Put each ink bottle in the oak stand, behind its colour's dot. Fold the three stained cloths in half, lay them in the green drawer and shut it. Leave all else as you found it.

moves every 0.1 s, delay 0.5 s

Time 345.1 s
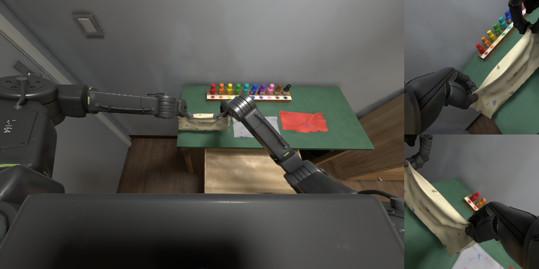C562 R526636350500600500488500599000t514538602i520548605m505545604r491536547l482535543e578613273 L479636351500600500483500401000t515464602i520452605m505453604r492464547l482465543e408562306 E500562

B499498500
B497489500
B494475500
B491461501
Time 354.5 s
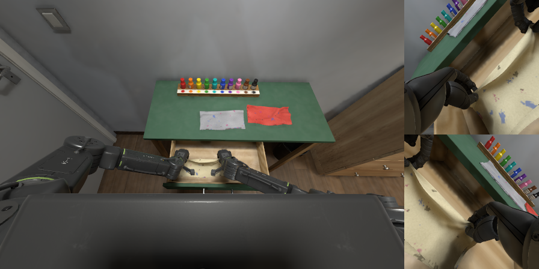C562 R525691316500600500488500599000t514538602i520548605m505545604r491536547l482535543e585616254 L478691317500600500483500401000t515464602i520452605m505453604r492464547l482465543e416599290 E500562

R501507510 L500507509
R501506508 L500506508
R500504505 L500504506
hold
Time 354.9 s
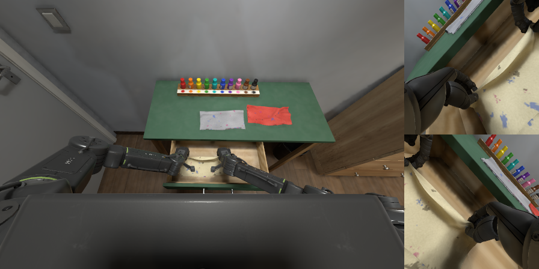C562 R525694320500600500488500599000t514538602i520548605m505545604r491536547l482535543e583616257 L478694321500600500483500401000t515464602i520452605m505453604r492464547l482465543e418600291 E500562

L500500500
R501499500
hold
hold
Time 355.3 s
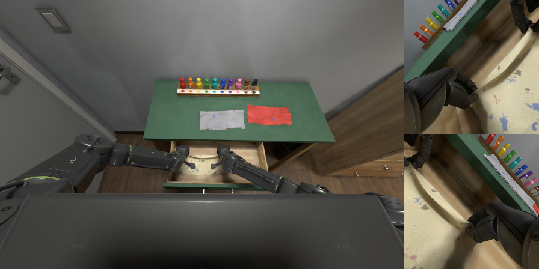C562 R526696324500600500488500599000t514538602i520548605m505545604r491536547l482535543e581617259 L478696325500600500483500401000t515464602i520452605m505453604r492464547l482465543e420600291 E500562

Rt500507497i499493497m500496498r500500501l500500501
Rt499498501i500498499m501501500r500498505l501499502 Lm500506498
Rt498492502i500502500m501505501l501498506 Lt499494498i499506499m500504499r500500501l500500501
Rt498491502i500502500r500499507l500499503 Lt499502501i499501500m501500500r500501505l501501505
Rt498492502m500504501 Lt498507502i500498500m500497501r500503506l500501504
Ri500503500m500503500r500499502l500500501 Lt498509502i500496500m500495501r500501506l500502505
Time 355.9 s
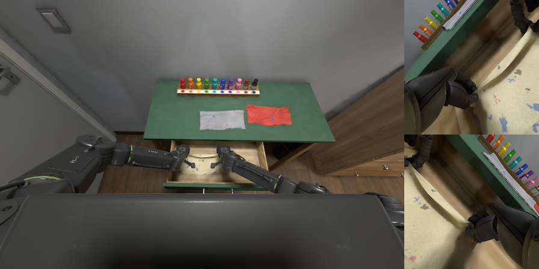C562 R526697324500600500488500599000t514537602i520548605m505545604r491536547l481535543e581617259 L478697325500600500483500401000t515464602i520452605m505453604r492464547l482465543e421600291 E500562

Rt500497500m500503500r500500501 Lt499508501i500495500m500495501l500501503
Rm500502500 Lt499504500i500497500r500500503
Rl500500501 Lt500501500m500499500l500500501
Rt500498500i500502500m500502500l500500501 Lt500502500i500498500m500498500
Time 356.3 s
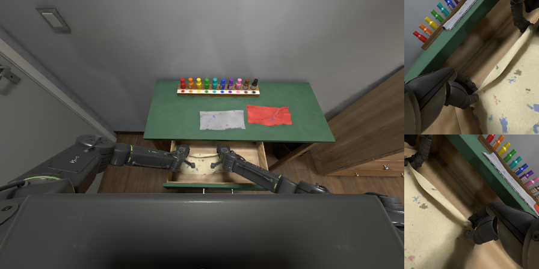C562 R526697324500600500488500599008t513529604i520550605m506550605r491534554l482534547e581617259 L478697325500600500483500401002t514467603i520452605m505452604r492466551l482466546e421600291 E500562

Rt500498500
Rt500497500i500503500m500503500l501500501 Lt500503500i500497500m500497500
Rt500497500i500503500m500503500 Lt500503500i500497500m500497500
R500499499
hold
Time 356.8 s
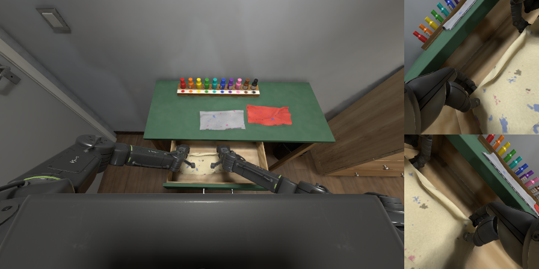C562 R526697324500600500488500599015t512526604i520553605m506553605r491534555l482533549e581617259 L478697325500600500483500401015t512474604i520447605m505447605r492467556l482467550e421600291 E500562

Rt500497500i500503500m500502500l500499501 Lt500503500i500497500m500497500
Rm500502500 L500499499m500498500
hold
hold
R500498499 L500498500
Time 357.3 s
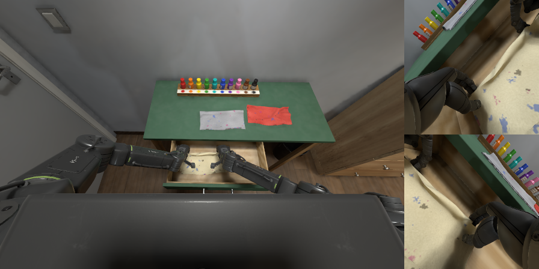C562 R526697324500600500488500599021t512522604i520556605m506557605r491534555l482533549e581617259 L478697325500600500483500401022t512478604i520443605m505443605r492467556l482467550e421600291 E500562

R500494499 L500494499
R499489499 L500489499
R499486499 L499486499
R499484498e508495504 L499484498
R499484497e509495503 L500484497
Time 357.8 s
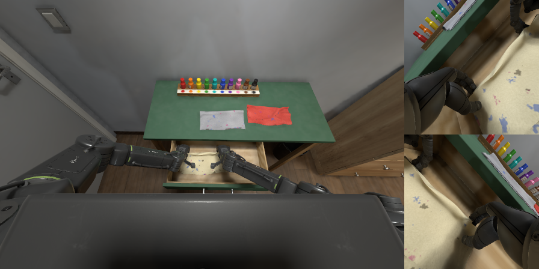C562 R526696324500600500488500599026t512520604i520559605m506558605r491534555l482532550e581617259 L478697325500600500483500401026t512480604i520441605m505441605r492467556l482467550e421600291 E500562

R500485495501500500500 L500485495501500500500
R499488490502500501500 L501488490503500499500
R499491486504500501500 L501491486505500499500e494500496
R499493485505500501500 L501494484505500499500
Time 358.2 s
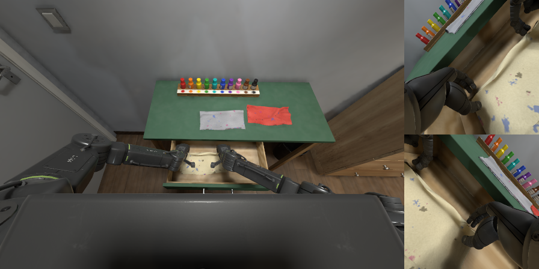C562 R525692324500600500488500599026t512520604i520559605m506558605r491534555l482532550e583616259 L478692325500600500483500401026t512480604i520441605m505441605r492467556l482467550e418598292 E500562

R499495486505500500500 L501495485504500499500
R499497491
hold
L500499499501500500500
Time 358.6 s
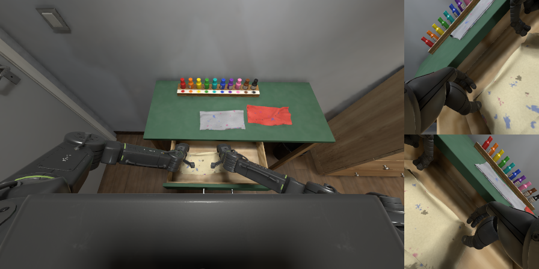C562 R525688321499600502488497599026t512520604i520559605m506558605r491534555l482532550e586615257 L478688322501600503483503402026t512480604i520441605m505441605r492467556l482467550e415597291 E500562

L500500499
hold
R500499498
R500500498 L500500499
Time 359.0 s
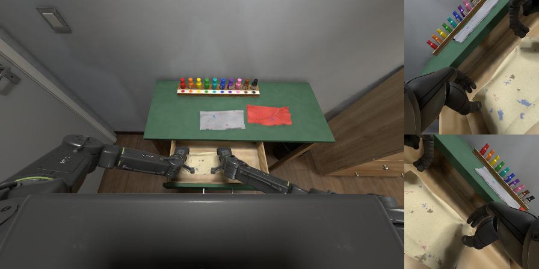C562 R525687318499600507488493599026t512520604i520559605m506558605r491534555l482532550e587615254 L479687319502600506483507402026t512480604i520441605m505441605r492467556l482467550e414598290 E500562

R499506496501500500500 L501506497501500500500
R499513494502500500500 L501513495
R498518492503500501500 L502517493502500500500
R498518492 L501517494503500500500
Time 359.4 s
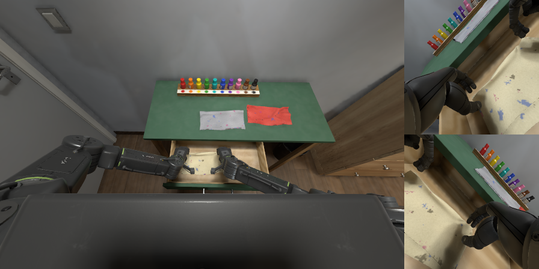C562 R525687318499600507488493599026t512520604i520559605m506558605r491534555l482532550e587615253 L479687319502600507483507402026t512480604i520441605m505441605r492467556l482467550e414598290 E500562

R498514495 L501514495
R499511497501500500500 L501511497
R500508499 L500508499
R500507499 L500507500
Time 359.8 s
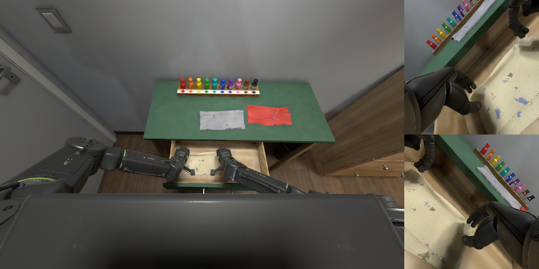C562 R524690317499600509488491599026t512520604i520559605m506558605r491534555l482532550e585617252 L479690318502600508483508402026t512480604i520441605m505441605r492467556l482467550e416601288 E500562

R500506499 L500506499
R500506499 L500506499
L500504499
Le503500503
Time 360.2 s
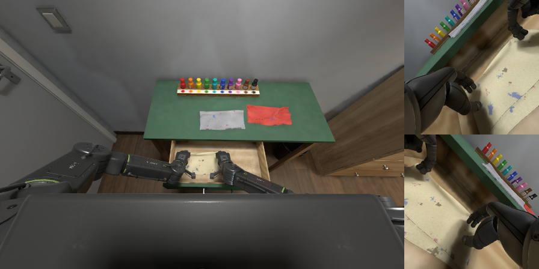C562 R524695316499599510488490599026t512520604i520559605m506558605r491534555l482532550e582618250 L479695317502599510483510402026t512480604i520441605m505441605r492467556l482467550e418604286 E500562

hold
hold
hold
R500501499 L500500499
